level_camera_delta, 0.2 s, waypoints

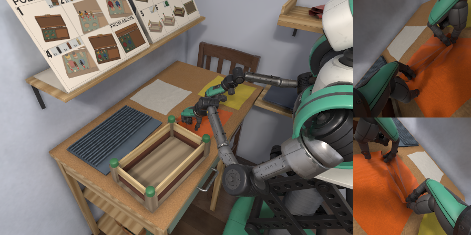R 177 768 980, 0 100 0, -97 0 26, 0, tips 15 37 125, 24 48 125, 7 51 127, -10 43 56, -22 42 51. L 75 765 838, 1 100 -2, 58 -2 -82, 34, tips 15 -24 125, 24 -72 126, 7 -74 126, -10 -40 63, -22 -40 56. Base. Camera 1585, 0 65 76, 100 0 0

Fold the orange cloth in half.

R500503500500500500500t506544476i492480490m497477486r500500500l500500500 L500493500500500500525t500511500i498483497m499492499r500499503l501500503 B500500500
